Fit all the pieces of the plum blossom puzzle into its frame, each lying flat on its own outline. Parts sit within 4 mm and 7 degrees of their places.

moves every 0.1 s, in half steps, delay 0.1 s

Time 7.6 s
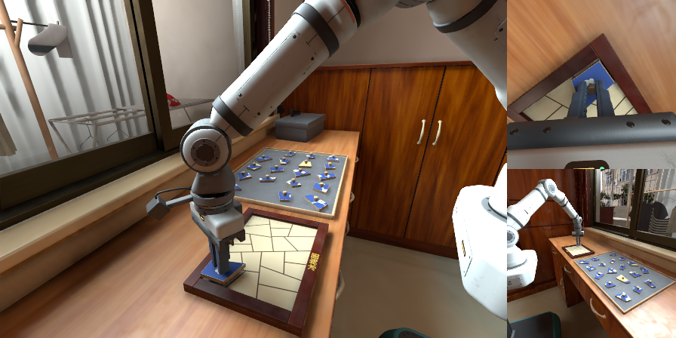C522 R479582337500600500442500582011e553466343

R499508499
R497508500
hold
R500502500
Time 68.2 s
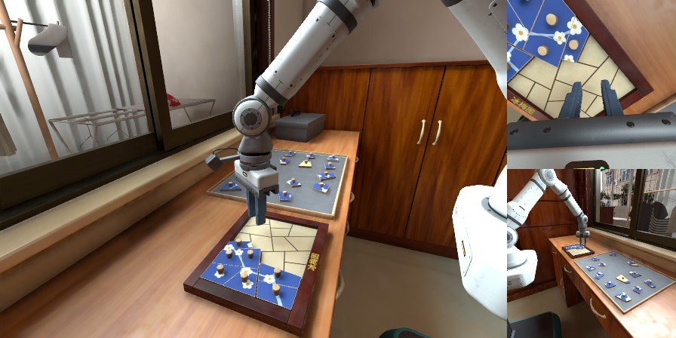C522 R499576369499600500452500588026e566453359

R588498596501504499500
R586498595
R585500596
R586500595499502499500
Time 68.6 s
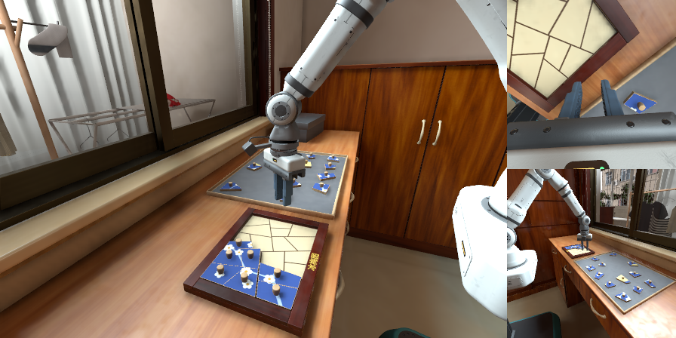C522 R516576389499600500454500589026e575447369

R585500596
R584500595500502500500
R585502593501502499500
R584504592501504499500
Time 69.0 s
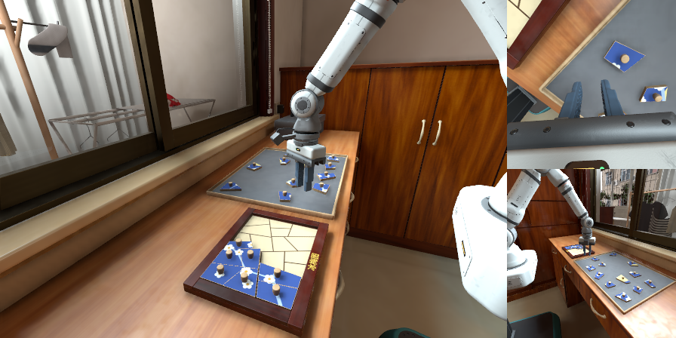C522 R533576408500600499454501589026e583444379

R572510581
R557518565
R537522542
R520520523
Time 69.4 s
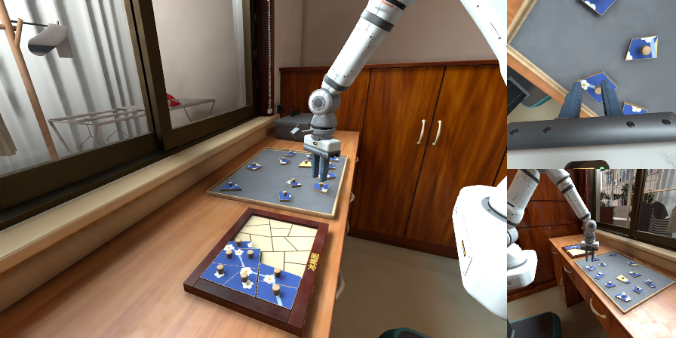C522 R548578424500600499456501590026e590444388

R508512508
hold
R500502500
hold
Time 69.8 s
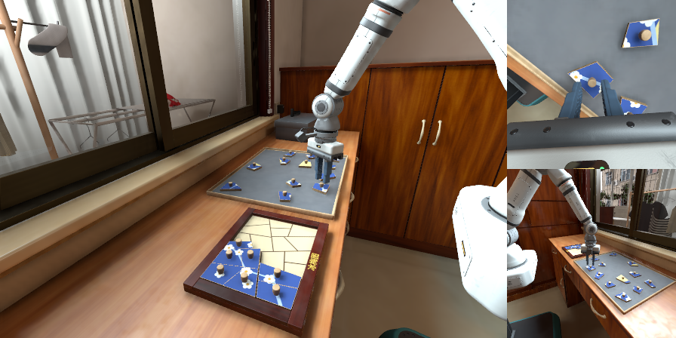C522 R550581427500600500456500590026e590446390

hold
R499504501
R499510501
R499518501
